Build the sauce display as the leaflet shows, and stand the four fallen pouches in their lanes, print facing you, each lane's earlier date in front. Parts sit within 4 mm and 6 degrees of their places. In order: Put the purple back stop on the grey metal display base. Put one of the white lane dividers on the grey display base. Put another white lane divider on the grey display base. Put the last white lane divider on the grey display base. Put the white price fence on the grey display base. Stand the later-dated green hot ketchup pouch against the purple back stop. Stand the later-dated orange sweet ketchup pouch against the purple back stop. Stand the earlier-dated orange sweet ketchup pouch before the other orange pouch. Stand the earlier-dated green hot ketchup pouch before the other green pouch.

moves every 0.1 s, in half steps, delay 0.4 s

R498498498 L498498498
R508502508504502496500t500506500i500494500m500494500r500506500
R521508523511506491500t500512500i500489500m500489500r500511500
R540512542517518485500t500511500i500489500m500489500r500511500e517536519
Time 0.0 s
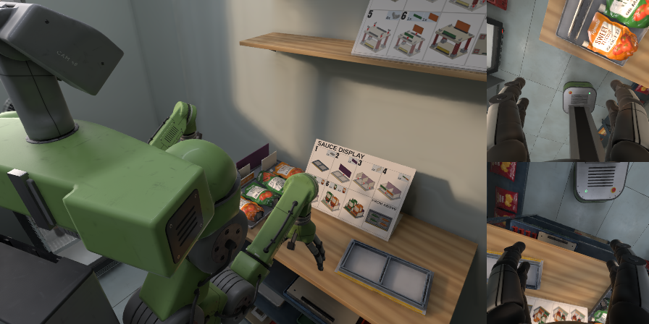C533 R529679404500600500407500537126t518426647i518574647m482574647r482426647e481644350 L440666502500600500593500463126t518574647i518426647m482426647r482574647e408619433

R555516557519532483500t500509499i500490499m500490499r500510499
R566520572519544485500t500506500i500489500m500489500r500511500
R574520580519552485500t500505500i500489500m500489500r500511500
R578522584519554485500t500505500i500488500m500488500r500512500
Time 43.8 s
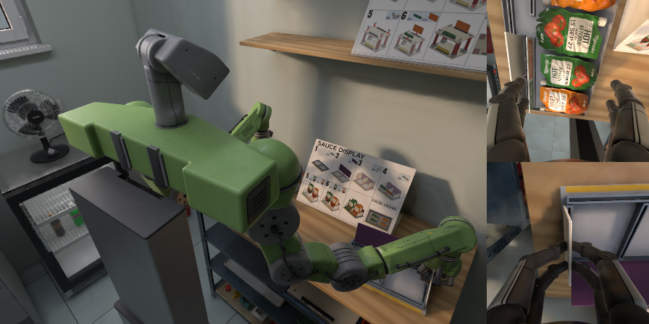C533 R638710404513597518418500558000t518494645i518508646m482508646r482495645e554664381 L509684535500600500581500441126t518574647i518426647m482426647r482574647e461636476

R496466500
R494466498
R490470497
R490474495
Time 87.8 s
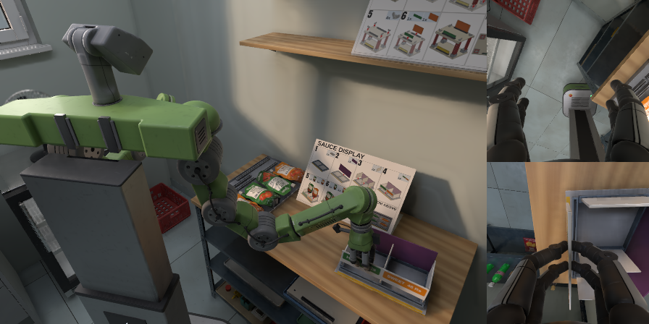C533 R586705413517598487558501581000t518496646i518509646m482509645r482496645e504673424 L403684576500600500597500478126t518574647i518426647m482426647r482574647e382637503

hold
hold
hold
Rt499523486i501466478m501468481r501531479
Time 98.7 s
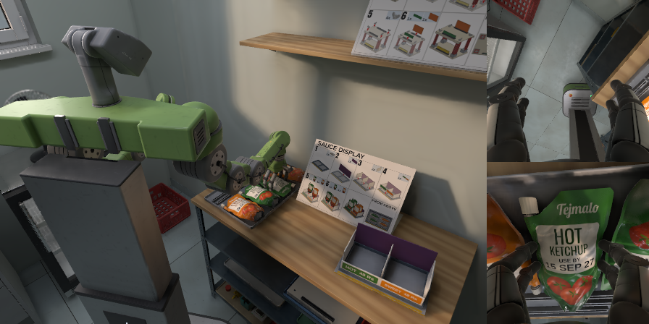C533 R527724555495600506429500429094t518445647i518555647m482557646r482446647e494656483 L402684576500600500597500478126t518574647i518426647m482426647r482574647e382638503

R500506498t500492498i500513497r500491497
R498506496500500498500t500494498i500510497m500506499
Rm500504499r500496498
Rt500497500
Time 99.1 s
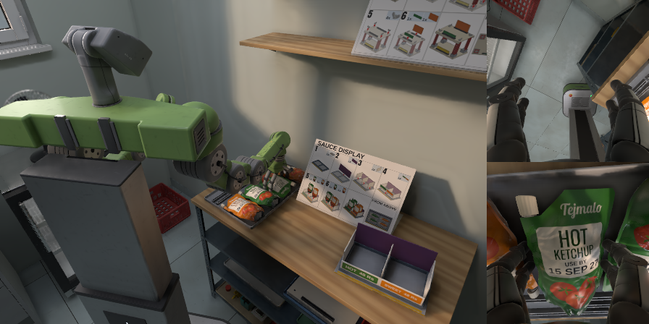C533 R528725555494600505429500429114t519433646i518563648m482564647r482433647e494655484 L402684576500600500597500478126t518574647i518426647m482426647r482574647e382638503

Rt500505502i500501500m500499501r500502501
Rt500511502i500492502m500492502r500510503
Rt500515502i500484503m500484503r500518503
Rt500517502i500477503m500477503r500522503
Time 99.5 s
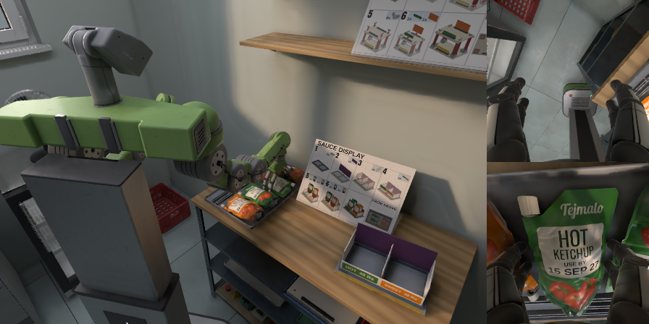C533 R528725555494600505429499429124t519429645i518569647m482568647r482430646e495654484 L402684576500600500597500478126t518574647i518426647m482426647r482574647e382638503

R498500496m500479503r500517502
R498500496t500511501i500480502m500481502r500513501
R498500498t500509500i500482501m500483501r500510500
R500498498t500508499i500482500m500483500r500510499
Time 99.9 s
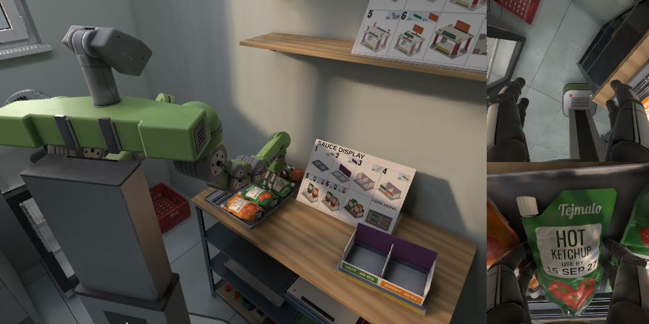C533 R528725555495600505429500429107t519440648i518563648m482563648r482444649e494655484 L402684576500600500597500478126t518574647i518426647m482426647r482574647e382638503

R500496500t500508499i500481499m500483499r500510498
R502494500t500508498i500481498m500483498r500511497
R502492500t500509498i500481497m500481497r500512497
R500490500t500512498i500481497m500480497r500514497
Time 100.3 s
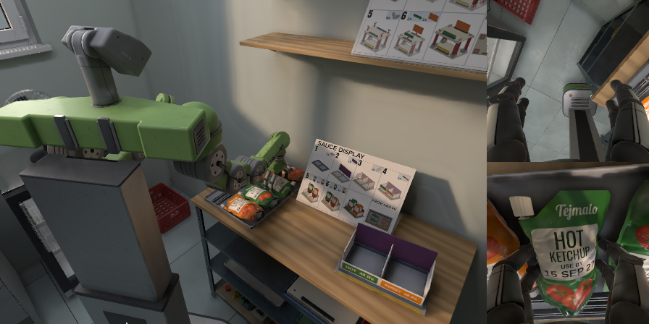C533 R527725554495600504429499429087t519452649i518555649m482553650r482455650e494655484 L402684576500600500597500478126t518574647i518426647m482426647r482574647e382638503

R500490500t500516498i500478496m500477496r500517496
Rt500517498i500477496m500477496r500518496
Rt500516497i500476495m500477495r500518496
Rt500514497i500476495m500477495r500519496
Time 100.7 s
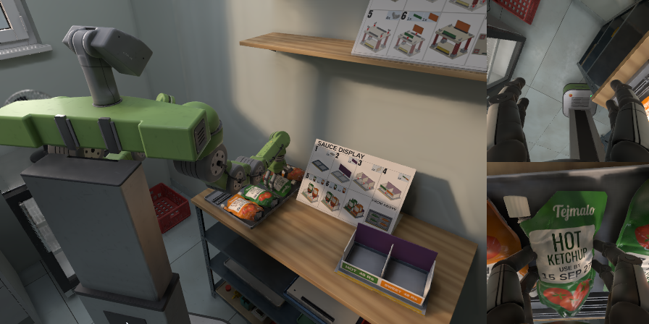C533 R527724554495600504429499429070t519458647i518544648m482544648r482462647e494655483 L402684576500600500598500478126t518574647i518426647m482426647r482574647e382638503

Rt500513498i500477495m500477495r500519496
Rt500511498i500479495m500478495r500518496
Rt500509499i500482496
Rt500505500i500487497m500485497r500510498
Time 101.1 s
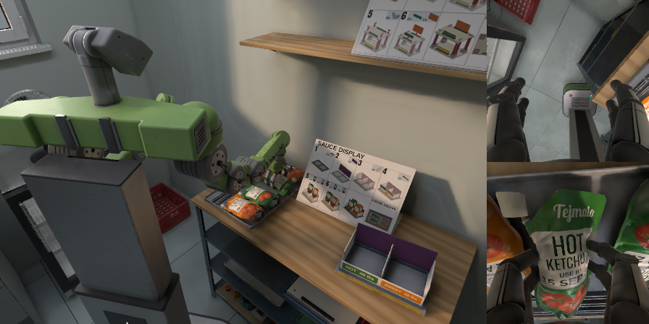C533 R528724555495600505429500429046t519472645i518534646m482535646r482470645e494655483 L402684576500600500597500478126t518574647i518426647m482426647r482574647e382638503

Rt500502500i500492498m500490498r500507499
Rt500500501i500495499m500493499r500503500
Rt500498502i500498500m500496500r500501501
R498498496t500483505i500513503m500511503r500486504
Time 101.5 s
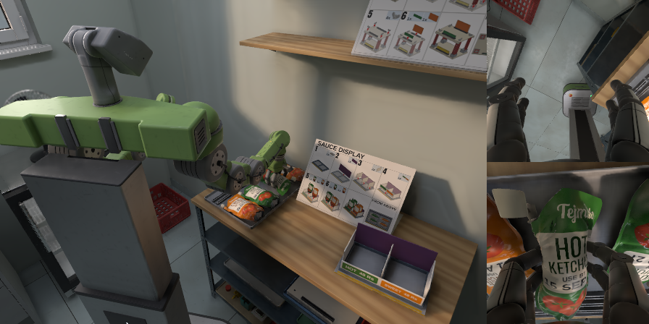C533 R528724555495600505429500429031t518479644i518527646m482529646r482476645e494655483 L402684576500600500597500478126t518574647i518426647m482426647r482574647e382638503

R496498496t500465503i500532502m500530501r500467502
Rt500459499i500536499m500535498r500462499
R494500494t500468496i500529497m500528497r500467496
Rt500478494i500514497m500514498r500478495
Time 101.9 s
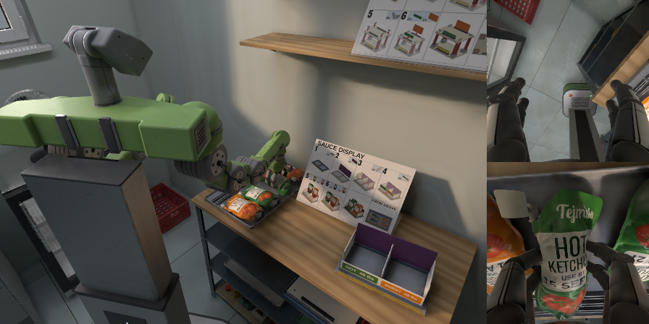C533 R528724555495600505429500429040t518475647i518531647m482533647r482471647e494655483 L403684576500600500597500478126t518574647i518426647m482426647r482574647e382638503

R496500496t500487495i500507498m500506499r500486495
Rt500490495i500507497m500506498
R496500496i500508497r500495497
R496500496t500494497i500509497m500508497r500498498
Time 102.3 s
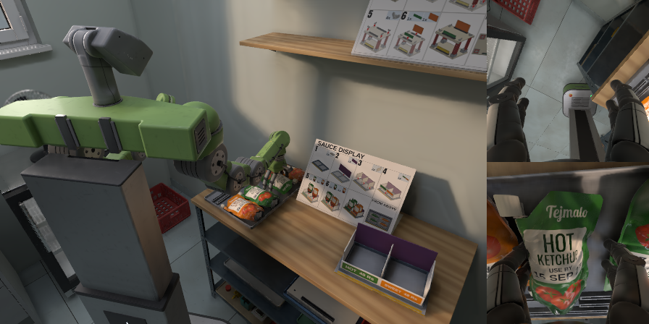C533 R527724554495600505429500429117t518432648i518565648m482566648r482430647e494656483 L403684576500600500597500478126t518574647i518426647m482426647r482574647e382638503

Rt500496499i500509497m500508497r500499499
R496500496t500498500i500509497m500508497r500500499
R496500496t500499500i500509496m500508496r500501500
R496500494t500499500i500509497m500509497r500501501
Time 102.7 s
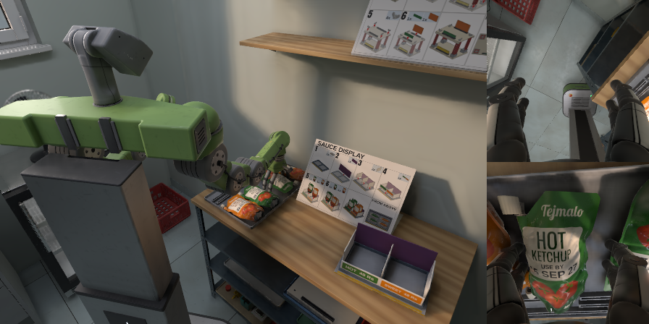C533 R527724554495600505429500429125t518425644i518566648m482566648r482424645e494656483 L403684576500600500597500478126t518574647i518426647m482426647r482574647e382638503

R496500494t500499500i500509497r500501501
R494502494t501500500r500501501
Rr500501501
Rt500499500r500501501
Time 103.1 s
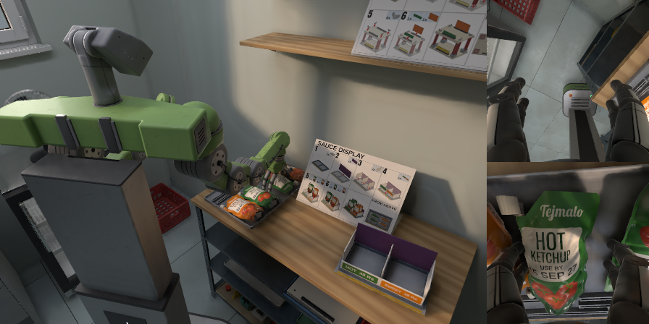C533 R527725554495600505429500429126t518426645i518569647m482568647r482426645e494656483 L403684576500600500597500478126t518574647i518426647m482426647r482574647e382638503

Rt500499500r500502501
R494502494t500499500
Ri500505498
R494504494t500499500r500502500
hold
